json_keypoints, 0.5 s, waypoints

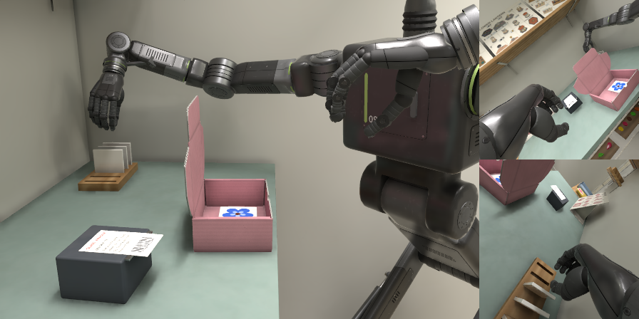R 469 -620 969, 6 -11 -99, 60 80 -5, 23, tips 15 28 124, 21 66 125, 4 65 125, -13 66 122, -28 68 109. L 418 166 1095, 21 -37 -91, -45 78 -42, 30, tips 15 -24 124, 21 -69 125, 4 -69 125, -12 -70 122, -27 -72 109. Base. Camera 870 524 1200, -57 -78 -28, -81 59 -1
{"right": {"points": [461.4, -606.3, 1088.4, 456.0, -636.6, 970.5, 481.3, -602.5, 968.2], "thumb": [14.7, 28.0, 123.9], "index": [20.7, 65.8, 125.3], "middle": [3.9, 65.3, 125.4], "ring": [-12.6, 65.6, 121.5], "little": [-27.5, 67.9, 109.1]}, "left": {"points": [393.0, 209.9, 1203.3, 407.0, 185.6, 1084.0, 429.6, 146.4, 1105.1], "thumb": [14.9, -24.3, 124.4], "index": [21.0, -69.1, 125.1], "middle": [4.0, -69.3, 125.4], "ring": [-12.3, -70.2, 121.9], "little": [-27.2, -72.1, 109.3]}, "base": [0.0, 0.0, 0.000]}

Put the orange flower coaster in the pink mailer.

{"right": {"points": [434.4, -659.1, 1056.7, 437.4, -698.2, 941.2, 464.1, -664.8, 938.6], "index": [20.7, 66.5, 125.2], "middle": [3.8, 65.5, 124.6], "ring": [-12.6, 65.6, 121.6], "little": [-27.5, 67.8, 109.1]}, "left": {"points": [392.6, 209.6, 1203.5, 406.5, 185.4, 1084.1, 429.3, 146.0, 1105.3], "thumb": [15.3, -24.9, 124.1], "index": [21.1, -68.5, 125.1], "middle": [4.0, -69.7, 125.5], "ring": [-12.4, -69.9, 121.8], "little": [-27.2, -72.7, 109.3]}, "base": [0.1, -0.2, 0.001]}
